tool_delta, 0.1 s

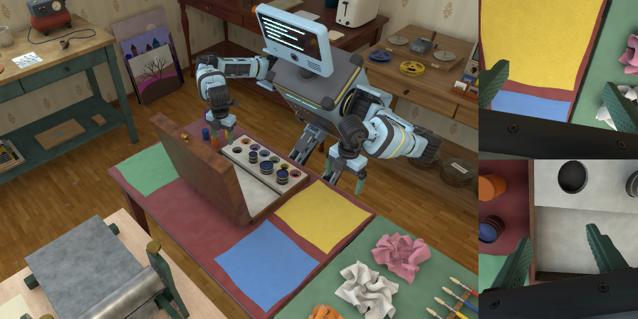R -109 1004 1233, 0 100 -1, 87 -1 -49, 64. L 299 923 898, -1 100 0, 65 0 -76, 110. Base. Camera 1126, -3 67 74, 100 4 0

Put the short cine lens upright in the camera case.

R500454499500500509500 L500500500 B500500500
